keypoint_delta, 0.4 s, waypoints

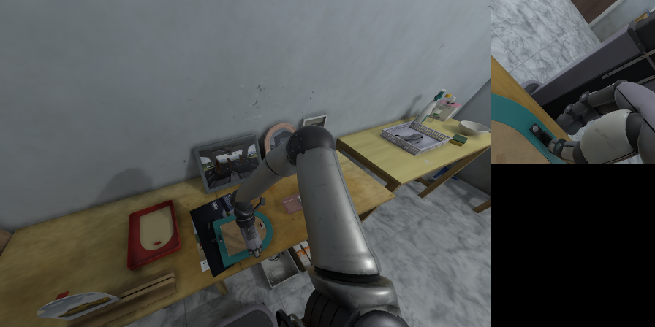R 31 632 219, 0 100 0, 37 0 -93, 14, tips 12 26 105, 20 52 105, 5 52 105, -8 34 56. Base. Head -22 44. Camera 684, 0 69 72, 100 0 0

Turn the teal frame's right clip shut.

R503520501502500496499500504t500500499i500500500m500500500r500500500 E501500
